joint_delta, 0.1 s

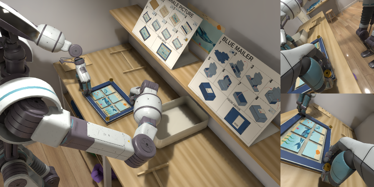R joints 64 22 -72 83 75 -56 -34, 657 108 55, 1 -1 -100, 11 99 -1, 31, tips 22 32 153, 34 84 154, 9 84 154. L joints 45 80 -67 110 109 -45 -74, 429 380 56, -1 1 -100, -13 99 1, 31, tips 22 -32 153, 34 -83 154, 9 -84 154. Torso joints 548. Base. Camera -26 -972 1342, 40 61 -68, 86 -51 5

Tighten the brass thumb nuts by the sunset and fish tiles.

R520471498433610434296501t500500500i500501500m500500500 L475534488541438636671499t500501500i500500500m499499500 B500500500
